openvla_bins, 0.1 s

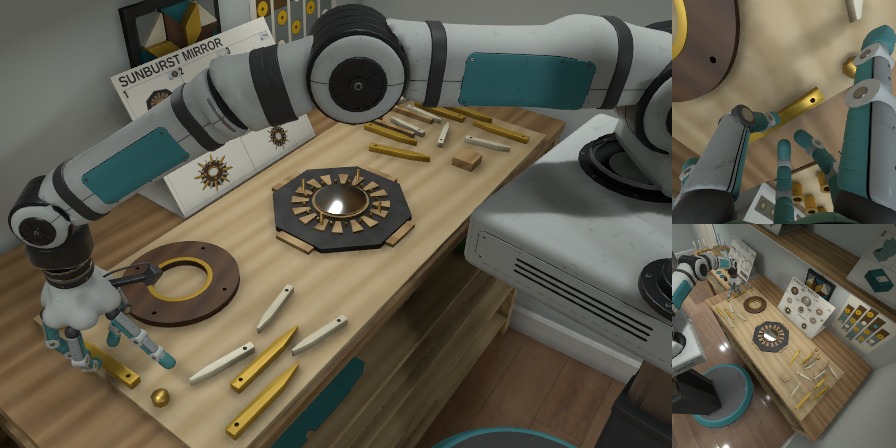R -346 182 872, 0 78 62, -57 51 -64, 27, tips 0 -21 146, 110 -36 132, 12 17 146, -12 17 146, -113 -37 129. Base. Camera 743, 1 -78 -62

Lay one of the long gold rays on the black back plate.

128 128 128 128 128 128 44 128 128 128 127 128 129 128 128 128 128 128 128 128 128 128 128 128 128
